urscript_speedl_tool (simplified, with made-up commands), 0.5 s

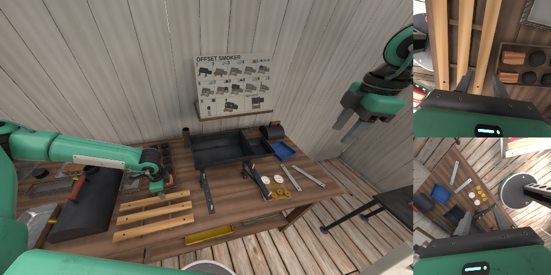R 382 244 301, 2 100 0, -28 1 -96, 52. L -197 589 309, 1 100 0, -22 0 98, 48. Base. Head 6 41. Camera 676, 0 66 75, 100 0 0

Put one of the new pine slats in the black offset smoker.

right: speedl(in_tool([0.000, 0.000, 0.000, 0.00, 0.00, 0.00]), a=5)
right: rq_move(134)
left: speedl(in_tool([-0.001, -0.001, 0.113, 0.00, 0.02, 0.00]), a=5)
left: rq_move(143)
set_base([0.000, 0.000, 0.000])
set_head([0.00, 0.00])
